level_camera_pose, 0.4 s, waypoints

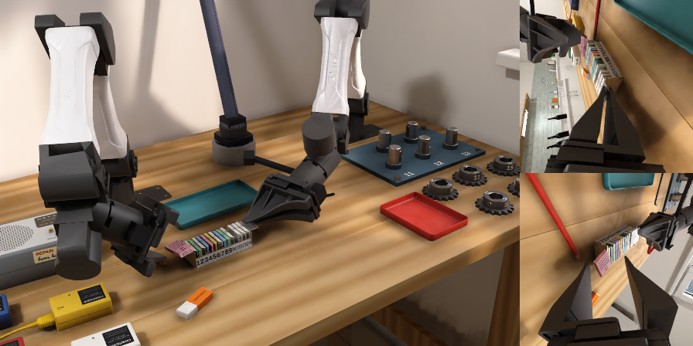R -164 497 790, 68 62 39, 43 -77 47, 52. L -33 516 878, -60 40 -69, 27 92 30, 6. Camera 1347, -1 44 90, 100 3 0
R459624447568562539543423547052 L492629469440540431527592530006

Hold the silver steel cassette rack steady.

R458625448580542543529411534052 L492629469440541431527591531004
